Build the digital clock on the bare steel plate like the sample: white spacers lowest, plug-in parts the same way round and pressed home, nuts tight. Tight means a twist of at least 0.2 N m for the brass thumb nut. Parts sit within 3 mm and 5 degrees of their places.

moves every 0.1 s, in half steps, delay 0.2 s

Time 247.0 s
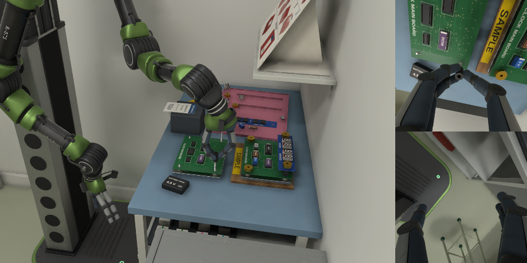C531 R421727492523596483560472425126t500425646i512574647m488574647e356610499 L515657478495600500600505497003t500511645i512490647m488490646e453604551

L497508503
hold
hold
hold
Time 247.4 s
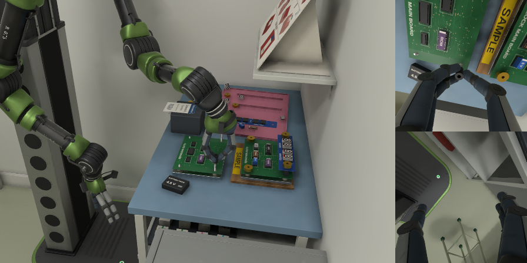C531 R421727492523596483560472425126t500425646i512574647m488574647e356610499 L515658478495600500600505497003t500511645i512490647m488490646e453604551

hold
L499508501
L500518503
L500530503
L500534503
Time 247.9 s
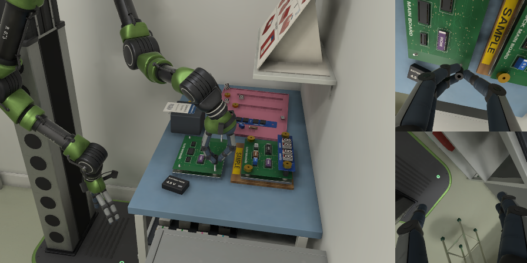C531 R421727492523596483560472425126t500425646i512574647m488574647e356610499 L515660478495600500600505497003t500511645i512490647m488490646e453604551

L499530501
L499520501
L499510501
hold
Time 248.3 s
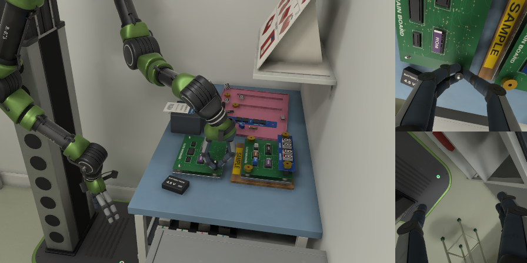C531 R421727492523596483560472425126t500425646i512574647m488574647e356610499 L515665478495600500600505497003t500511645i512490647m488490646e453604551

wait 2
Lt500496499i500503499m500503499
Lt500499500i500500501m500501500
L500496503t500501500i500498500m500498500
L500492503t500503500i500497500m500497500
L499464501t500504499i500496499m500496499
L499438501t500508500i500492500m500492500
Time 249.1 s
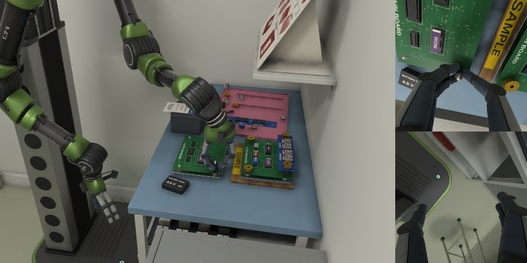C531 R421727492523596483560472425126t500425646i512574647m488574647e356610499 L515665478495600500600505497006t500512646i512489647m488489647e453604551

L499440501500500500500t500508500i500492500m500491500
Lm500494500
hold
hold
